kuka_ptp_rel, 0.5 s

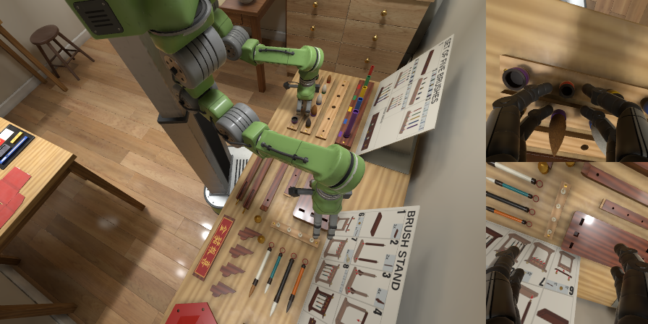R joints 39 -24 91 49 114 155 -15, 382 -446 178, 0 0 -100, 0 100 0, 126, tips 18 -74 147, 18 74 147, -18 74 147, -18 -74 147. L joints -26 -38 71 66 42 -122 -33, 375 54 23, 0 0 -100, 20 98 0, 39, tips 18 28 146, 18 -28 146, -18 -28 147, -18 28 147. Torso joints 725. Base. Camera 279 -664 866, -16 47 -87, 99 7 -15

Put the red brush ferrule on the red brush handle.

L: PTP_REL {A1 -0.07, A2 0.02, A3 -0.17, A4 0.00, A5 -0.14, A6 0.24, A7 -0.07}
L: GRIP(2.6)
L: SET_thumb({thumb_x 0.0, thumb_y -15.1, thumb_z -1.3})
L: SET_index({index_x 0.0, index_y 16.7, index_z -2.3})
L: SET_middle({middle_x 0.0, middle_y 16.3, middle_z -2.4})
L: SET_ring({ring_x 0.0, ring_y -17.1, ring_z -1.6})
